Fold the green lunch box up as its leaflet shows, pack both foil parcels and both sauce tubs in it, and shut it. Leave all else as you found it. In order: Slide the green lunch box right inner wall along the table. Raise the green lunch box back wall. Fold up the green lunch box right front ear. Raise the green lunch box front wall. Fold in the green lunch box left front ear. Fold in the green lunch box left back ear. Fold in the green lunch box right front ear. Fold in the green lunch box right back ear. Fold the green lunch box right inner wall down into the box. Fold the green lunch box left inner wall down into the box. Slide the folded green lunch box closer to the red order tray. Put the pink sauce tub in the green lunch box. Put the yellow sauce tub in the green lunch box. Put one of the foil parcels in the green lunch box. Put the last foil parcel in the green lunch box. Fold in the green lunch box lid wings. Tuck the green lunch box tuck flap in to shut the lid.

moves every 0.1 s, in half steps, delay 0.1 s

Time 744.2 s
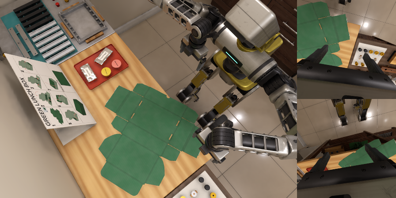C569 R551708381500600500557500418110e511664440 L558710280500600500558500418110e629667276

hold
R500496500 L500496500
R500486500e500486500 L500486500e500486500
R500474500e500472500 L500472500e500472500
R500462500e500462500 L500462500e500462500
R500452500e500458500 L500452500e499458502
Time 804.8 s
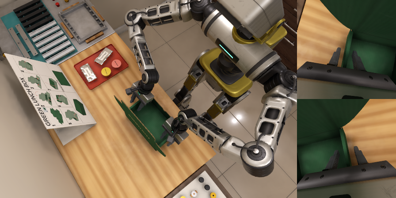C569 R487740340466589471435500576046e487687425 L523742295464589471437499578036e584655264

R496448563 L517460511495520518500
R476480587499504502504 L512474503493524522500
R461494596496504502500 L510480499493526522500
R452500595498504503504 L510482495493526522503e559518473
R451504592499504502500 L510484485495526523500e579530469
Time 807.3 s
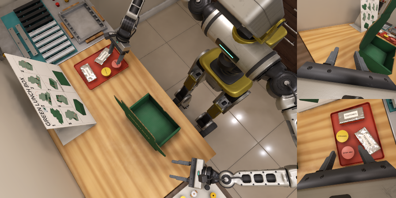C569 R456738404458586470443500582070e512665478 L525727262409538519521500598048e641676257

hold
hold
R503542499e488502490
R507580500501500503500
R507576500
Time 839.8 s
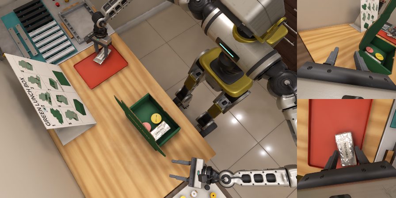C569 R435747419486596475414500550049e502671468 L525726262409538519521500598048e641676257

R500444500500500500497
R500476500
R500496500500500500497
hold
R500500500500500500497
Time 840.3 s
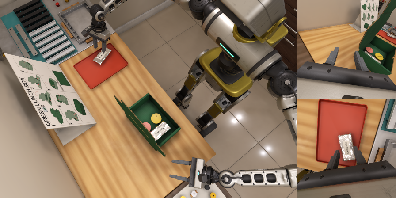C569 R436739419486596475414500550043e503669470 L525726262409537519521500598048e641676257

hold
R498502499500500500497
hold
R500500500500500500497
hold
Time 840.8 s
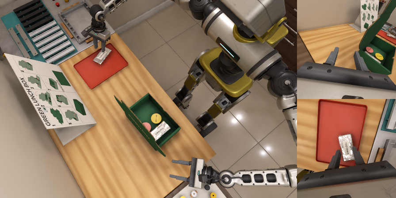C569 R435740419486596475414500550034e503669470 L525726262409538519521500598048e641676257

R502500501500500500497
hold
R500502500500500500497
hold
R500500500500500500497
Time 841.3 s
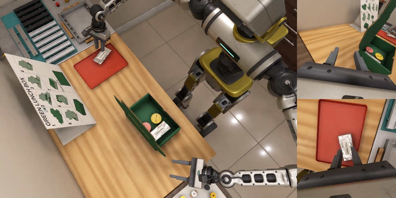C569 R435740419486596475414500550028e503669470 L525726262409538519521500598048e641676257

hold
R500500500500500500497
R500510500
R500528500500500500497
R500542500e491502492
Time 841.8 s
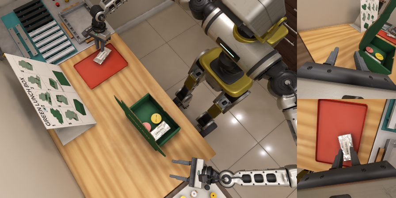C569 R436742419486596475414500550019e503670469 L525726262409537519521500598048e641676257

R500546500500500500497e490504489
R497544501e493514489
R500546500500500500497e493518489
R500536500500500500540e495510492
R501516498500500500540
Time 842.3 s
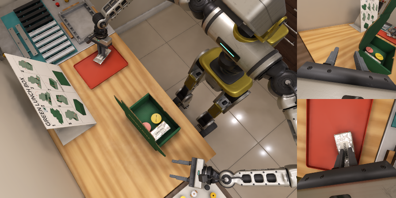C569 R435752419485596475414500551020e501672467 L525726262409537519521500598048e640676257

R503516499501500498540
R504516500501498498518
hold
hold
hold
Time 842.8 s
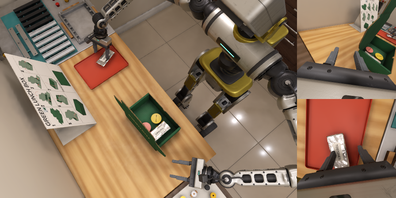C569 R435753419485595474414501550069e500672466 L525726262409537519521500598048e641676257

hold
R504486500
R504456500
R498432499
R499434502
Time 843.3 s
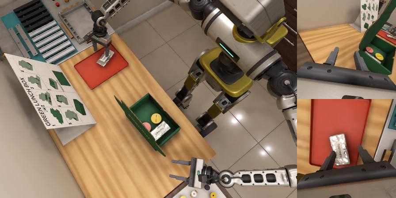C569 R436744419486596475413500550069e502670469 L525726262409537519521500598048e641676257

R500462500
hold
R500500500
hold
R502506497
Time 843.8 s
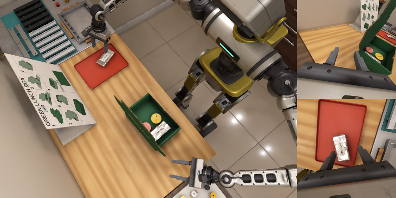C569 R436739419486596475413500550069e503669470 L525726262409538519521500598048e641676257

R518540483500502500500
R530574471
R523572479
R509552494
R500528500
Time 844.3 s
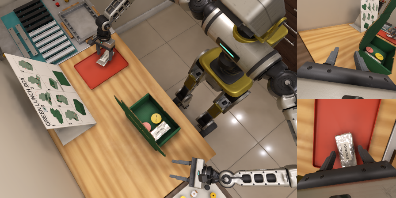C569 R440754415486596475414500551069e501672468 L525726262409538519521500598048e641676257

hold
hold
R500500500500500500497
R500500500
R500500500500500500497
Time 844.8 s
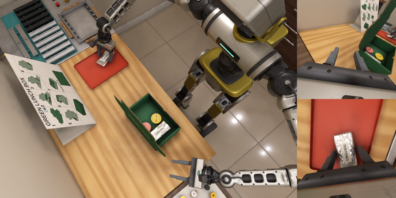C569 R440755415485596475414500551066e501673467 L525726262409538519521500598048e641676257

hold
R500500500500500500497
hold
R500500500500500500497
hold
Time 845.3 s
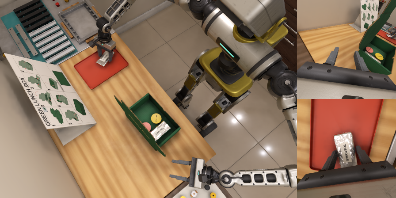C569 R440755415485596475414500551057e501673467 L525726262409538519521500598048e641676257

R500500500500500500497
hold
R500494500500500500497
R500470500
R500442500
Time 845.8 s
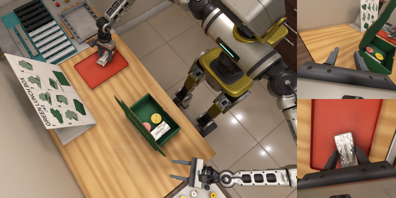C569 R440753415486596475414500551054e502672468 L525726262409538519521500598048e641676257

R500428500
R500434500
R500460500
hold
hold
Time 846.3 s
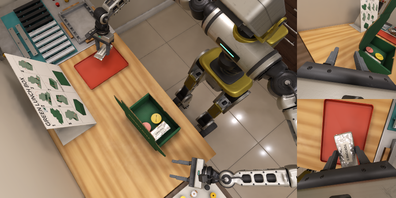C569 R440739415485596475414500551054e504668471 L525726262409538519521500598048e641676257

hold
hold
R523490460500506500500
R546480423500510500500
R556476407500512500500
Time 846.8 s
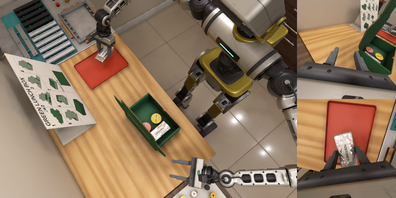C569 R445738407485596475416500554054e503668470 L525726262409538519521500598048e641676257

R556480407500512500500
R555484409500512500500e473504469
R555484409500512500500
R556486408500512500500
R557490409498512499500
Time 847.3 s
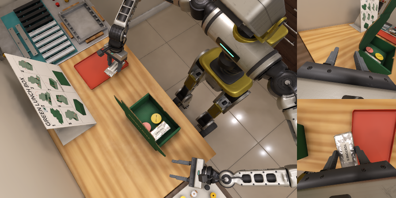C569 R461733381481596478423500563054e496671461 L525726262409538519521500598048e641676257

R556492410498512499500
R557494409500512500500
R557498409500510500500
R557500409500508500500
R559500410498508499500e475514409
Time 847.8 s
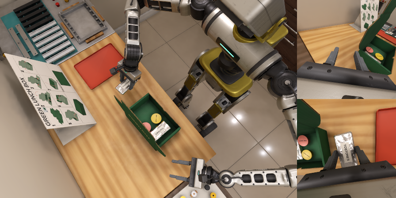C569 R478732356479596480429500571054e487677440 L525726262409538519521500598048e641676257

R559502410498508499500e482514401
R559502410500508500500e489514394
R557508413500508500500
R542532425500506500500
R528560444500504500500
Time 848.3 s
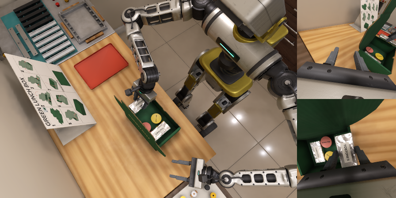C569 R493735333478596481435500576054e485682412 L525726262409538519520500598048e641676257

R515580469
R506586490
R502570501
R499546502500500500510
R499524502
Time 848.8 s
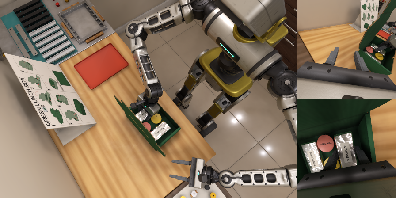C569 R496754329478596482436499576056e489691408 L525726262409538519521500598048e641676257

hold
hold
hold
hold
R500504500 L465502492503508499503
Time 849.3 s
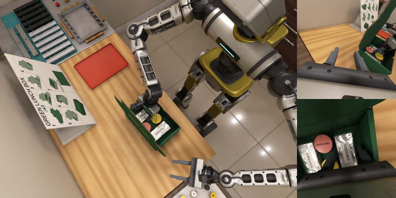C569 R495755329478596482435500576064e489691408 L525726262409538519521500598048e641676257

R500510500 L434502489506518499500
R498514499 L429502515504526498500
R500512500 L449500544501528498500
L487500555500530500500
L519500557500532500500
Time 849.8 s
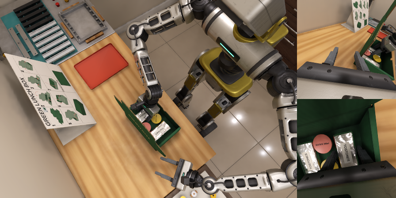C569 R495756329478596481435500576064e490692408 L512727268417538541543497590051e624678255

L524500563500532500500
L512496567500532500500
L492490568500530500500
L477480563502526501500e455492500
L468470555502522501500
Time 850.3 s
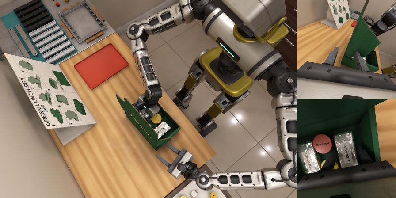C569 R496756329478596481435500576064e490692408 L513725284432538562567498575051e618678255

L463464548499520502500
L459464543499516502500
R500504500 L459470538499514502484
R501464498 L477484526
R503418495 L494494510499502502479
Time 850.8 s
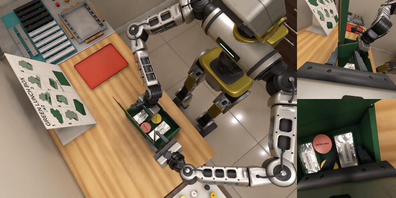C569 R496754329478596482435500576064e489691408 L504717295441538571577499564036e606675256

R501392498e481446500
R496396510499500502500 L501498498500498500497
R479424529493496503500
R467456545488488504496
R464478546483482508500
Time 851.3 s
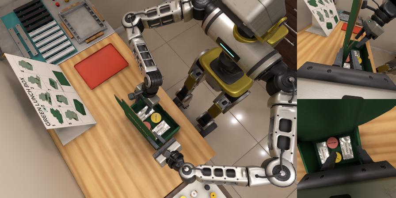C569 R492731334477594476432502573060e485680417 L504717295441538571577500564020e606675256

R466488535478478509500
R470494529476474511500
R472494525475474513496 L500500500502500501503
R475494522474474512500
R476494523474474512497
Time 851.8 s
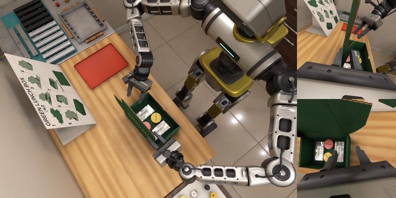C569 R483728342476583449416509554056e488679441 L504717295441537571577500564024e606675256

R476494523474476512500 L500500500500500500497
R477496521475474510500
R476496520475474510500 L500500500500500500496
R474496519475476510497
R472496511479478511500 L500500500500500500503
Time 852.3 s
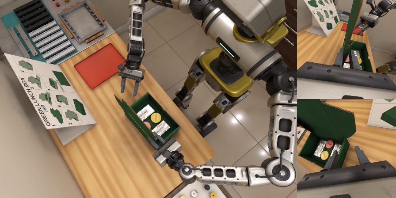C569 R476727348484565426405511530050e495676458 L504717295441537571577500564019e606675256

R471498505482480510500e504486509
R468498501482482510500e499488502 L500500500500500500497
R463498498483484508500e499506497
R461500494486486508500e502528494
R463500491486484508500e504542490
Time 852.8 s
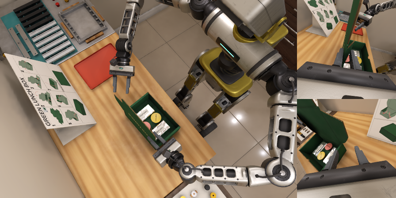C569 R467726348492551415401506513050e496677459 L504717295440537571577500564020e606675256

R457500489483482508497e503554481
R440500486479478511500
R449500487480480509500 L499500502500500500503
R476498492488490504500
R496498500 L500500500
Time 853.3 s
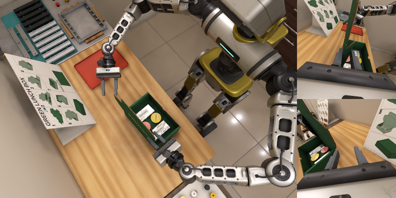C569 R455727345504537407400501496047e496690452 L504717295440537571577500564023e606675256

L500500500500500500497
hold
hold
hold
hold
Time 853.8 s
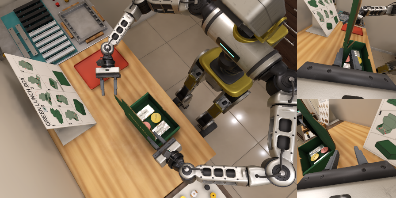C569 R455726345504537407400501496047e496690452 L504717295440537571577500564021e606675256

hold
hold
L501500498
hold
hold
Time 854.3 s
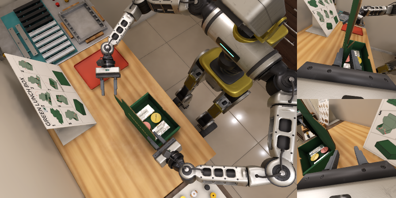C569 R455726345504537407400501497047e496690452 L504717295441537571577500564021e606675256

R478500475501490503508 L499500497500500500492
R462502448501480503500 L496500495500498500490
R489502439499476502500 L493500496500498500493
R529500447500474500500 L495500497500500500494
R550498477502472501500
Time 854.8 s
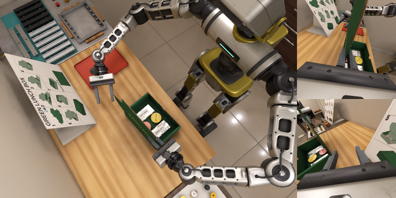C569 R454726333520537409402500479055e491693435 L504717294440537571576500565008e606675256

R558500506502470501500 L498500499
R564502512500468500500
R566502501500470500500
R564502484500472500500
R559502471500474500500
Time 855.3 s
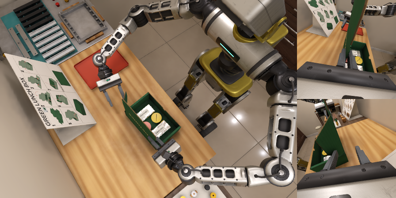C569 R470726333544538418412499453055e491694433 L504717294441537572577500564008e605675256

R549502460500476500500
R541502450500478500500
R534502446500480500500
R527500446500484500500
R515498465
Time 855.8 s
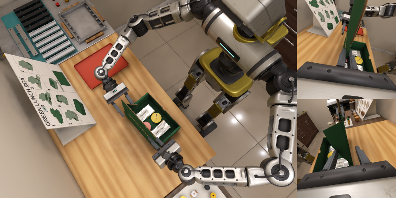C569 R481727321559538429423499436055e490695418 L503717294440537571576500564008e605675256

hold
R498500499 L499500502
R498500499500500500460
R498500499500500500460
R498500499500502500460
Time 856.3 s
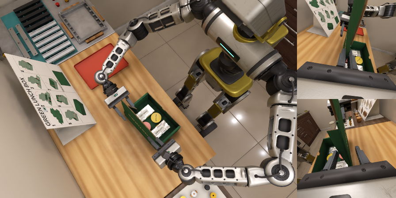C569 R482726319560538430424499435023e490695416 L503717294440537571576500565008e605675256

R499500502500502500486
hold
R500500500500500500497
hold
hold
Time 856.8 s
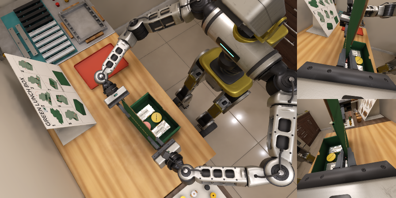C569 R482726319560538430424500435008e490695416 L503717294441537571577500564008e605675256

hold
hold
R500500500500502500532 L498506499
R497500505500500500540 L498512499
R478500538500500500537
